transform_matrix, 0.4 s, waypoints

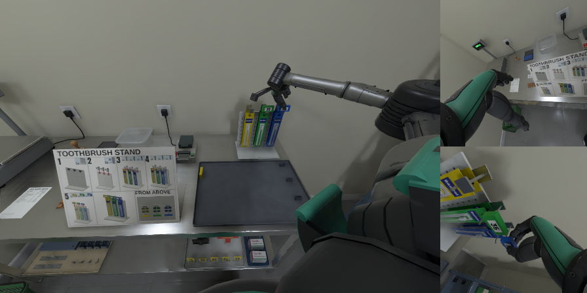R 480 -637 309, -25 -54 -81, 87 -49 6, 7, tips 15 36 124, 23 58 125, 6 58 125, -10 43 56, -22 41 51. L 458 292 485, 0 0 -100, -100 0 0, 96, tips 15 12 123, 21 -106 124, 4 -106 125, -13 -107 122, -28 -104 102. Base. Head -31 39. Camera 74 -44 603, 66 -41 -63, -52 -85 0
right matrix: 0.424 0.872 -0.245 0.480 0.689 -0.487 -0.538 -0.637 -0.588 0.059 -0.807 0.309; gripper: 0.007; thumb: 0.015 0.036 0.124; index: 0.023 0.058 0.125; middle: 0.006 0.058 0.125; ring: -0.010 0.043 0.056; little: -0.022 0.041 0.051
left matrix: 0.002 -1.000 0.001 0.458 -1.000 -0.002 0.005 0.292 -0.005 -0.001 -1.000 0.485; gripper: 0.096; thumb: 0.015 0.012 0.123; index: 0.021 -0.106 0.124; middle: 0.004 -0.106 0.125; ring: -0.013 -0.107 0.122; little: -0.028 -0.104 0.102
base: 0.000 0.000 0.000
head: -0.548 0.680

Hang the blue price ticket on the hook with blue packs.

right matrix: 0.424 0.872 -0.245 0.481 0.689 -0.486 -0.537 -0.638 -0.588 0.059 -0.807 0.308; gripper: 0.009; thumb: 0.015 0.034 0.124; index: 0.023 0.059 0.125; middle: 0.006 0.060 0.125; ring: -0.010 0.043 0.055; little: -0.021 0.041 0.051
left matrix: 0.002 -1.000 0.000 0.459 -1.000 -0.002 0.005 0.292 -0.005 0.000 -1.000 0.485
